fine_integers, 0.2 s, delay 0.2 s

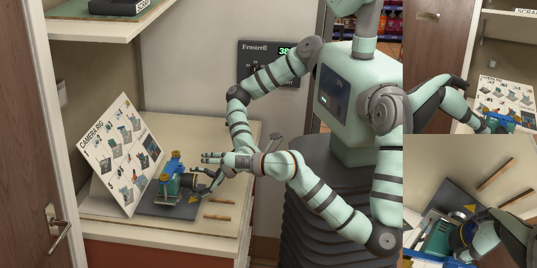R 483 -96 103, 92 -39 1, 14 32 -93, 58, tips 12 5 105, 18 76 105, 4 76 106. L 435 88 294, 26 -86 -45, -95 -16 -25, 81, tips 13 10 103, 18 -89 104, 3 -89 105. Base. Camera 695 1131 952, -17 -86 -48, -98 20 -1
48328,-9630,10318,-6747,15684,-12372,5811,1236,496,10458,1797,7575,10549,369,7558,10558,43458,8803,29440,16490,-16241,12601,8060,1268,1027,10333,1784,-8898,10428,341,-8946,10526,0,0,0

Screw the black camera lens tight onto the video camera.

48291,-9498,10395,-13654,13366,-17875,5768,1209,421,10450,1815,7379,10550,370,7484,10510,43393,8842,29455,16486,-16247,12606,8060,1266,1024,10334,1784,-8896,10429,341,-8945,10527,2,1,1
